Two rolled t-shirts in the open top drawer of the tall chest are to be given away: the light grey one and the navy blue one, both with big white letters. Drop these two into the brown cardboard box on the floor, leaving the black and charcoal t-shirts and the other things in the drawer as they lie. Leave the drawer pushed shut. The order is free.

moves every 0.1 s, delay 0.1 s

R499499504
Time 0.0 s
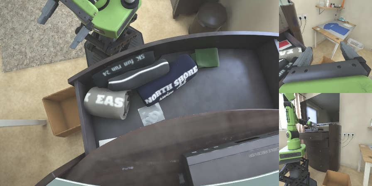C581 R441613310435529430424468557094e462561394

R501500503497501494500
R503499500492503485500
R506498496487507473500
R509497493483510464500
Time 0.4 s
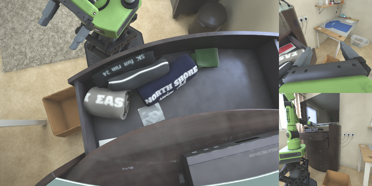C581 R442613308437533429423484562094e460561393

R512497490480514457500
R514497488479518453500
R516497487480521451500
R518498486482523452500
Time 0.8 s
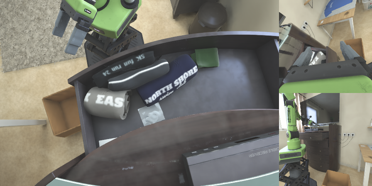C581 R448612302448550431450548572094e452560392

R519498485483526453500
R520498485485528454500
R520499485487530456500
R521500484489531457500
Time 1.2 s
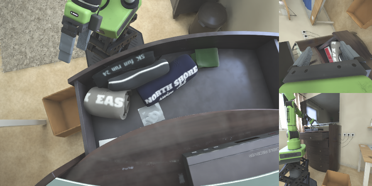C581 R457611293462567436532574559094e457560390

R521501484491533459500
R521502484492536460500
R520504485494538462500
R520506485495538463500
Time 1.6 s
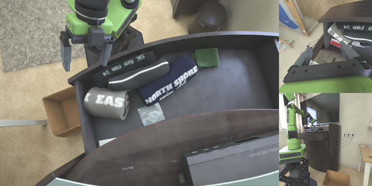C581 R466612284473578444589543517094e467563384

R520507485496540465500
R519507485497542467500
R518509486498543469500
R517510486498544470500
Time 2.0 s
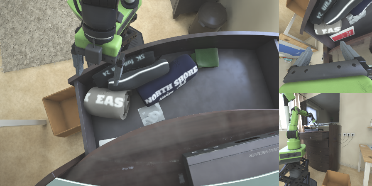C581 R474614278481586452594502466094e470566375

R516511487499544472500
R515513488500545474500
R513515489500546475500
R512516490500547477500
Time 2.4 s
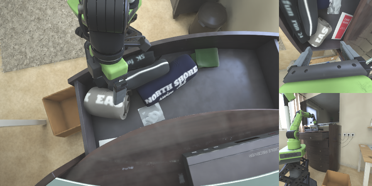C581 R481619270488592462539470413094e471574358

R509517492500548479500
R508519493500548480500
R505520495500546482500e511537464
R502519497500542485500e510536468
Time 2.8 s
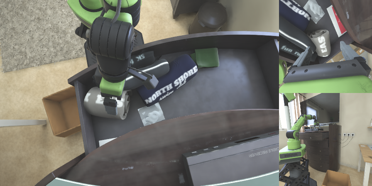C581 R485626265492595470465469411094e474584346

R500517499499534488500e509533473
R500514501499526491500e507529478
R499510503499516495500e505523483
hold
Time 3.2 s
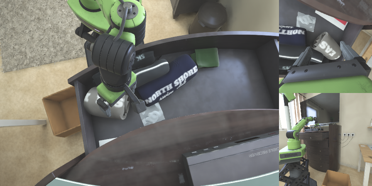C581 R485631263493596473431476432094e476589341

R498502505499501499500
hold
hold
R498508504
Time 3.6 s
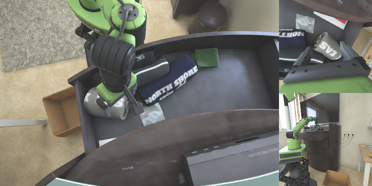C581 R485631263493596472429476434094e476590341

R498517501
R498526498
R498533496
R498534495
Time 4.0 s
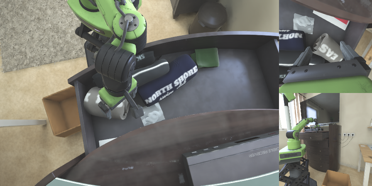C581 R485639261493596472429476434094e476592339

R496531496
R496527498
R496525500500501500500
R496523500
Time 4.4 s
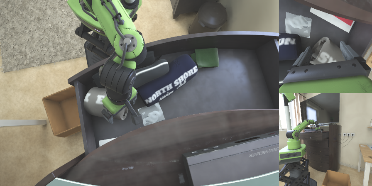C581 R485650257493596472429476434094e474596335

R497523500
R497520501
R496517503500500499460
R496511504499500499460
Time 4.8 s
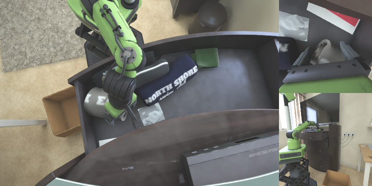C581 R484658255493596473429476434094e473600332

R497506505499500500460
hold
hold
R497503506500500499460
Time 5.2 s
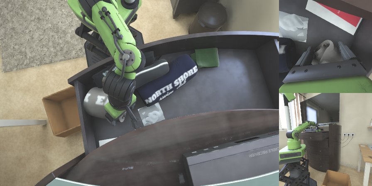C581 R484660254493596472429476434076e473601332

R496503506500500499490
R497503507500500500490
R498502507500501500490
R498502507500501500490
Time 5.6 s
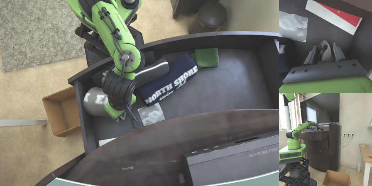C581 R484660254493596473429476434059e473601332

R497503506499500499490
R497503506499500499490
R497503506500500499490
R497503507500500500490
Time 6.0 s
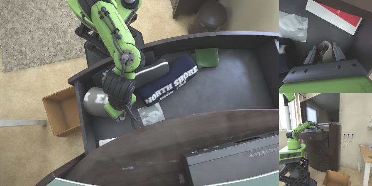C581 R484660254493596472429476434049e472601332

R497502507500501500490
R497502507500501499490
R497503506500500499490
R497503506500500500490
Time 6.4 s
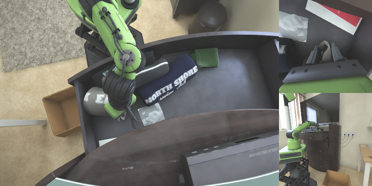C581 R484660254493596473429476434039e473601332

R497503507499500500490
R498503507
hold
R497503506500500499490
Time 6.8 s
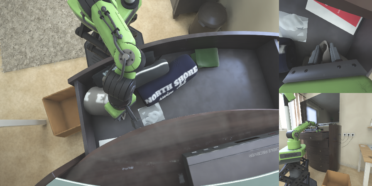C581 R484660254493596472429475434031e472600332

R497503506500500499490
R497503506500500500490
hold
hold
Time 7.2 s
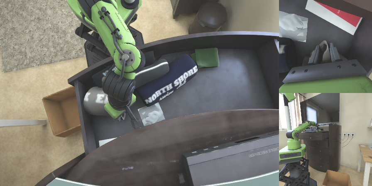C581 R484660254493596472429475434026e472600332

R498502507500501499490
R498502507500501499490
R498503507500500499490
R498503507500500499490
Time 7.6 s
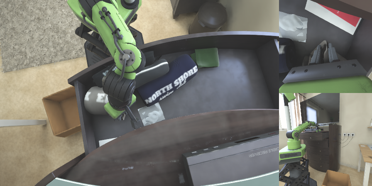C581 R484660254492596472429475434022e473601332

R498503507500500499490
hold
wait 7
R497497507
R497489508
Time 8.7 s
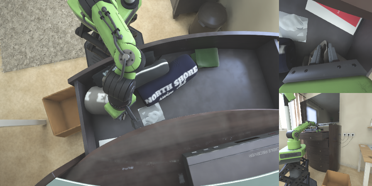C581 R484659254493596472429475434022e473600332

R498479509
R498472510
R497467510
R496466510
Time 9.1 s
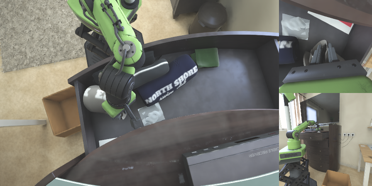C581 R484650255493596472429476434021e474599333

R496465511499500500500
R494464512
R492461514497500501500
R488458515494500501500
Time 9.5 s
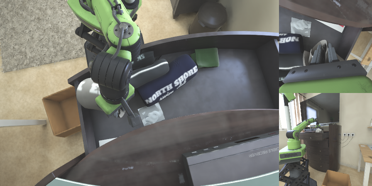C581 R483631257493595471429474435021e475596336

R486455516491500501500
R484453517490500501500
R485459516490500501500
R487468514492500501500
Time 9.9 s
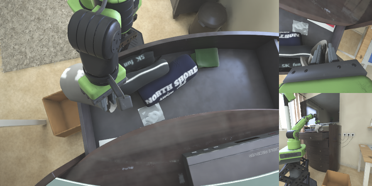C581 R478611261492591458429465439021e473584345

R491481510495500501500
R496493507
R498501505499500500500
hold
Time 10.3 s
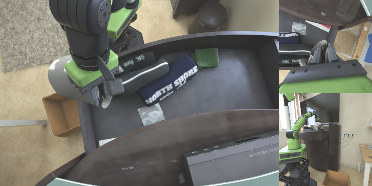C581 R476606263492589455429463440021e472582347

R498502506
hold
R499502506499500501500
hold
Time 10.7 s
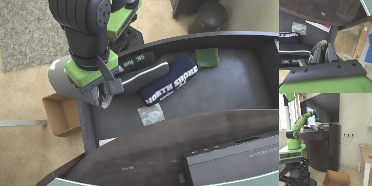C581 R476606263492589454429463440021e472582348

hold
hold
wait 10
R481503506
R462503507499501501500
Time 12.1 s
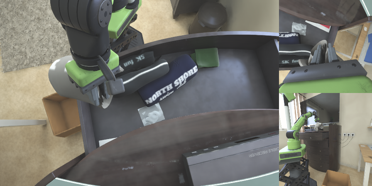C581 R476606263491589454429462440021e472582348

R443503508e473496494
R433504510499502501500
R429506510499502502500
R429507511499502502500
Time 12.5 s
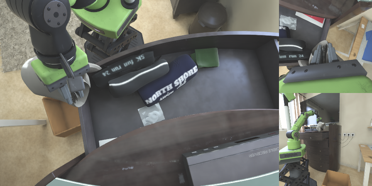C581 R455606264490588454429461442021e459576351

R429512511499502501500
R429518510499503501500
R433528509499503502500
R439538508499502502500
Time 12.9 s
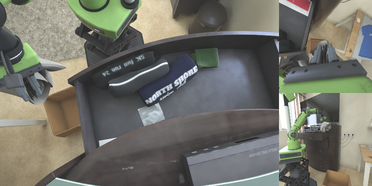C581 R423612267486587453428459444021e435572356

R447549506498502502500
R456557504498503501500
R466563503499503501500
R474568501499502501500
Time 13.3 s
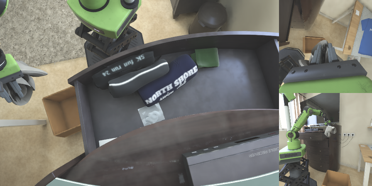C581 R402633267483587453427457447021e417577359

R478571501499502502500
R478571501499503502500
R480572501
R481572501499502502500
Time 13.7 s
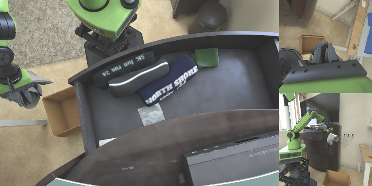C581 R394659267481586453426456449021e407584356

R483572501
R486573501500502502500
R488574501e487559470
R490574501
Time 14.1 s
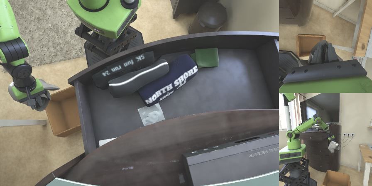C581 R387693266479586454425455451021e396606346

R491575501
R493574500
R494574500
R495574501
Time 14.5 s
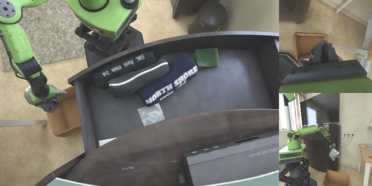C581 R384720265479586454425455451021e393624340

R495573501
R495570502500501501500
R496563503501502501500
R499554504502502500500
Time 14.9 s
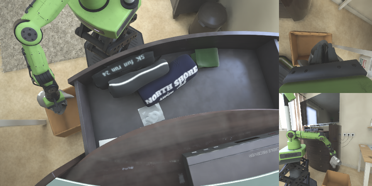C581 R381751264479586454424456452021e396651336

R500542505503502500500
R500529506503501500500
R501514505
hold
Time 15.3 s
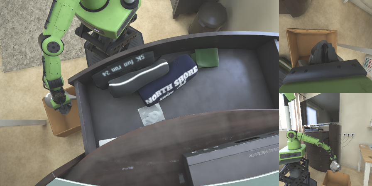C581 R381771265480589459422460452021e409674335

hold
R502496505
R502496505500501501500
hold
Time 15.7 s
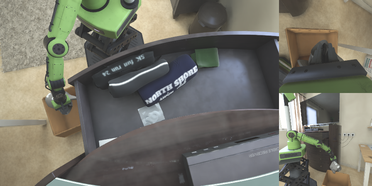C581 R381772264479589459423459452021e409674335

hold
hold
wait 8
R502497505500500500540
R502497505500500500540
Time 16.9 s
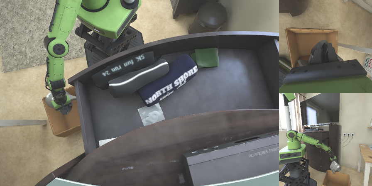C581 R381772264479589459422459452021e410674335

R502497506499500500540
R501496506499500500540
R501497506500500500540
R502497505500500501540
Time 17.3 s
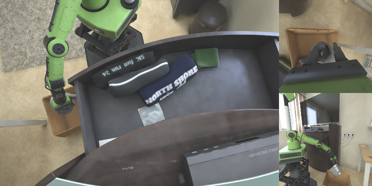C581 R381771264479589458422459452056e409674335

R503497506500500501533
R502497506
hold
hold
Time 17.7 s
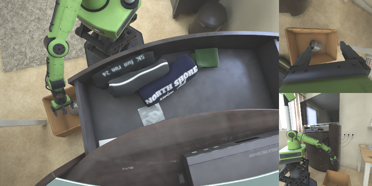C581 R381772264478589459423459452094e410674335

R501492506
R502480506
R503469505499499500500e483473499
R505456505499498501500e479464501
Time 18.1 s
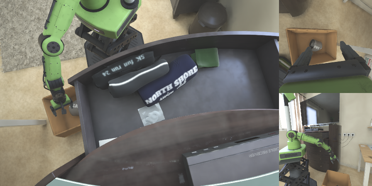C581 R381765265478588458423458452094e403665335

R506442506500497502500e480451502
R506432507500496502500e485443500
R506429507500496502500
R506429507500496502500
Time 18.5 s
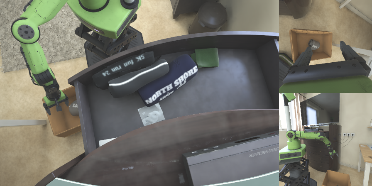C581 R384738267478587456427455448094e392640339

R507428507500496501500
R508428507500496501500
R509428507500496502500
R511429507500495502500
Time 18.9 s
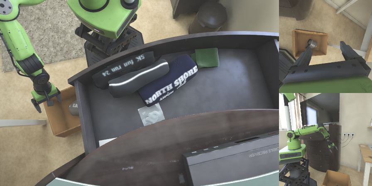C581 R387712269478586454431453445094e391621343

R513429506501495501500e516456510
R515429506501494501500
R517429507500494502500
R520430507500493502500
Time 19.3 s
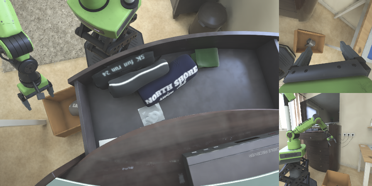C581 R393679271479585452438451439094e399593354

R521430507500493501500
R523430507500492501500
R525431507500492501500
R527432507500491501500e528480506
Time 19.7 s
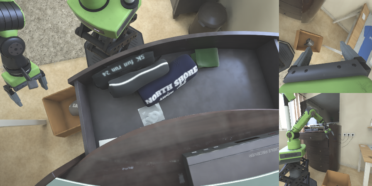C581 R402653273482585451446449433094e407580362

R529433508500491501500e528484504
R534436510501490501500e530486502
R541440512501488501500
R549447514501487502500
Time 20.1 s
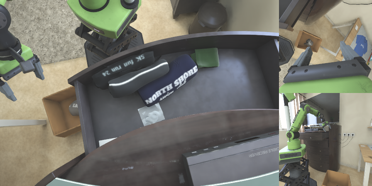C581 R415626275487585449457449425094e419570370

R556455515501485502500
R562466516501484501500
R566477517501484501500
R569487518501483502500
